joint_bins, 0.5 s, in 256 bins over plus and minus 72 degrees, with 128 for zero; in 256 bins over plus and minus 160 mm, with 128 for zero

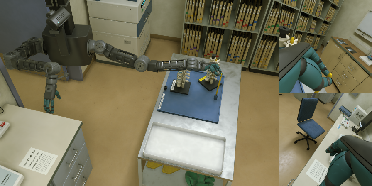R joints 110 7 -87 76 71 -90 76, 592 72 326, 3 2 -100, 99 -12 3, 96, tips 15 -12 123, 21 106 124, 4 106 125, -13 107 122. L joints 49 67 57 31 -46 -44 101, 177 1104 260, 40 76 -50, 88 -47 -1, 0, tips 15 -35 124, 16 -54 125, 7 -45 63, -10 -43 56. Torso joints 314. Base. Camera 1669 704 1604, -69 -8 -72, -9 100 -2

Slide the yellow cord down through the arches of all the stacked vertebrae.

128 128 128 128 128 128 128 255 128 128 128 128 128 128 128 128 128 128 128 128 125 116 137 158 142 111 92 0 128 128 128 128 128 128 128 128 128 128 128 128 128 128 128 128
